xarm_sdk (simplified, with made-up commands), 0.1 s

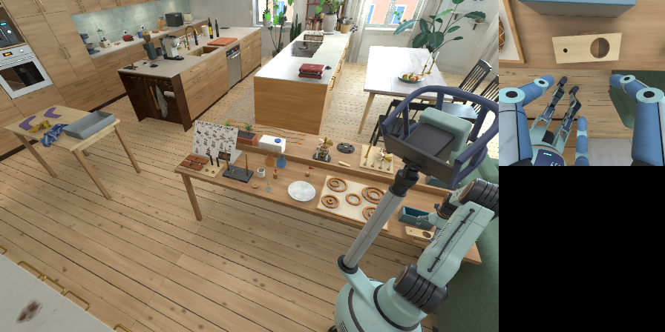R 460 174 131, -1 0 -100, 21 -98 0, 94, tips 0 -55 147, 48 28 147, -48 28 147. Base. Camera -653 -39 1236, 29 69 -66, 91 -42 -5
arm.set_servo_cartesian([460.0, 174.4, 130.8, 179.9, 0.3, 12.3])
arm.set_gripper_position(564)
arm.move_thumb(0.0, -55.1, 146.6)
arm.move_index(47.8, 27.6, 146.9)
arm.move_middle(-47.8, 27.6, 146.9)
base.move(0.0, 0.0, 0.0)

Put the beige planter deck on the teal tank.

arm.set_servo_cartesian([475.4, 182.8, 110.8, 179.9, -0.2, -7.7])
arm.set_gripper_position(568)
arm.move_thumb(0.0, -55.4, 146.6)
arm.move_index(48.4, 27.8, 147.1)
arm.move_middle(-48.4, 27.8, 147.1)
